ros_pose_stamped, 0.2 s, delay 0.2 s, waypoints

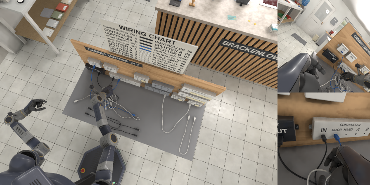R 702 97 46, 24 35 -90, 83 -56 0, 13, tips 17 27 106, 17 66 108, 6 43 74, -10 40 66, -21 39 59. L 401 443 181, 34 -93 -14, -94 -34 0, 19, tips 15 -23 124, 15 -71 126, 7 -44 74, -10 -40 66, -21 -39 60. Base. Camera 341 -312 1402, 30 10 -95, 33 -95 0
right_pose: {position: {x: 0.7018, y: 0.0968, z: 0.0456}, orientation: {x: -0.863, y: -0.456, z: -0.193, w: 0.102}}
right_gripper: {position: 0.0125}
right_thumb: {thumb_x: 0.0170, thumb_y: 0.0272, thumb_z: 0.1062}
right_index: {index_x: 0.0174, index_y: 0.0662, index_z: 0.1076}
right_middle: {middle_x: 0.0065, middle_y: 0.0433, middle_z: 0.0739}
right_ring: {ring_x: -0.0098, ring_y: 0.0400, ring_z: 0.0659}
right_little: {little_x: -0.0213, little_y: 0.0391, little_z: 0.0594}
left_pose: {position: {x: 0.4013, y: 0.4434, z: 0.1806}, orientation: {x: 0.618, y: -0.435, z: 0.536, w: 0.376}}
left_gripper: {position: 0.0191}
left_thumb: {thumb_x: 0.0152, thumb_y: -0.0231, thumb_z: 0.1243}
left_index: {index_x: 0.0150, index_y: -0.0707, index_z: 0.1257}
left_middle: {middle_x: 0.0066, middle_y: -0.0438, middle_z: 0.0737}
left_ring: {ring_x: -0.0096, ring_y: -0.0403, ring_z: 0.0659}
left_little: {little_x: -0.0215, little_y: -0.0388, little_z: 0.0595}
base: {forward: 0.0000, left: 0.0000, turn_left: 0.000}

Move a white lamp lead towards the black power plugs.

right_pose: {position: {x: 0.7019, y: 0.0970, z: 0.0455}, orientation: {x: -0.861, y: -0.457, z: -0.198, w: 0.104}}
right_gripper: {position: 0.0036}
right_thumb: {thumb_x: 0.0171, thumb_y: 0.0328, thumb_z: 0.1063}
right_index: {index_x: 0.0182, index_y: 0.0578, index_z: 0.1077}
right_middle: {middle_x: 0.0056, middle_y: 0.0433, middle_z: 0.0741}
right_ring: {ring_x: -0.0097, ring_y: 0.0401, ring_z: 0.0650}
right_little: {little_x: -0.0210, little_y: 0.0391, little_z: 0.0585}
left_pose: {position: {x: 0.4012, y: 0.4439, z: 0.1805}, orientation: {x: 0.619, y: -0.433, z: 0.538, w: 0.375}}
left_gripper: {position: 0.0195}
left_thumb: {thumb_x: 0.0144, thumb_y: -0.0228, thumb_z: 0.1243}
left_index: {index_x: 0.0145, index_y: -0.0708, index_z: 0.1256}
left_middle: {middle_x: 0.0065, middle_y: -0.0439, middle_z: 0.0739}
left_ring: {ring_x: -0.0104, ring_y: -0.0403, ring_z: 0.0656}
left_little: {little_x: -0.0215, little_y: -0.0396, little_z: 0.0592}
base: {forward: -0.0002, left: -0.0003, turn_left: 0.000}
